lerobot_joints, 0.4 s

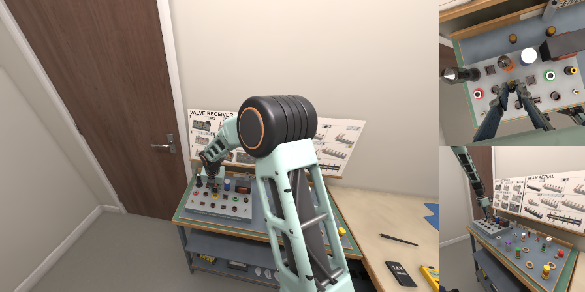R joints -27 34 8 104 -22 32 51, 507 265 107, 24 0 -97, 0 -100 0, 19. Torso joints 377. Base. Camera 7 151 714, 82 15 -55, 18 -98 0
{"j1.pos": -26.8, "j2.pos": 33.6, "j3.pos": 7.7, "j4.pos": 104.3, "j5.pos": -22.2, "j6.pos": 32.4, "j7.pos": 50.9, "grip.pos": 14, "t1.pos": 377.4, "forward.pos": 0.0, "left.pos": 0.0, "turn_left.pos": 0.0}

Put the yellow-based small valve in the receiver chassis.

{"j1.pos": -27.4, "j2.pos": 35.2, "j3.pos": 7.0, "j4.pos": 104.3, "j5.pos": -22.8, "j6.pos": 30.9, "j7.pos": 51.6, "grip.pos": 10, "t1.pos": 377.3, "forward.pos": -0.1, "left.pos": -0.1, "turn_left.pos": 0.0}
